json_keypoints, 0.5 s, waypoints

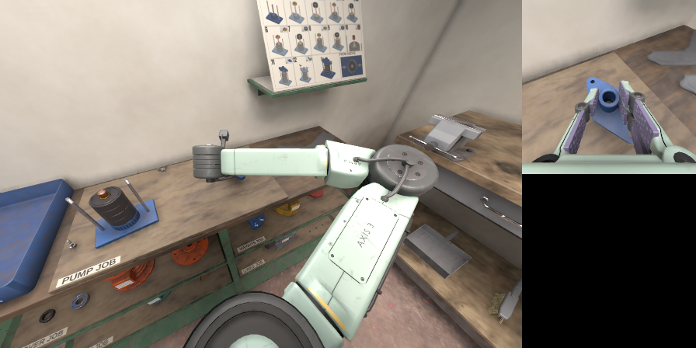R 744 48 103, 79 -13 -59, -16 -99 0, 33. Base. Camera 239 -8 486, 74 -7 -67, -9 -100 0
{"arm": {"points": [648.8, 63.1, 174.5, 748.3, 74.1, 103.3, 740.0, 21.7, 103.3]}, "base": [0.0, 0.0, 0.000]}

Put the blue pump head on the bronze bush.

{"arm": {"points": [598.5, 118.2, 266.0, 677.8, 178.2, 195.4, 695.9, 138.8, 195.6]}, "base": [-0.2, 0.0, 0.000]}
